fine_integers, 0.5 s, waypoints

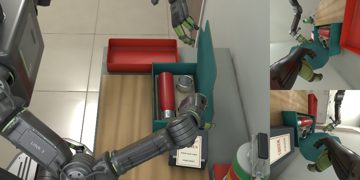R 646 -148 189, 73 28 -63, -35 94 0, 67, tips 15 6 124, 24 87 125, 7 87 126, -10 40 66, -21 39 59. L 639 220 191, 73 -26 -63, 35 94 1, 66, tips 15 -7 125, 24 -87 125, 6 -87 126, -10 -40 66, -21 -39 59. Camera 441 -790 1086, -1 63 -77, 100 2 0
64574,-14780,18923,-4070,22221,1941,6667,1456,564,12442,2411,8718,12538,662,8744,12557,-971,4020,6590,-2149,3921,5904,63935,22022,19061,4025,22213,-1791,6562,1527,-657,12455,2419,-8735,12528,637,-8702,12557,-1003,-4031,6599,-2105,-3939,5945

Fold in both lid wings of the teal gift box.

65203,-12147,18957,-2634,22487,1152,6647,1463,573,12445,2413,8701,12538,664,8727,12555,-975,4015,6597,-2129,3923,5908,65178,18168,18931,3140,22369,-1407,6599,1539,-626,12454,2416,-8755,12528,633,-8722,12559,-1008,-3953,6581,-2158,-3935,5947
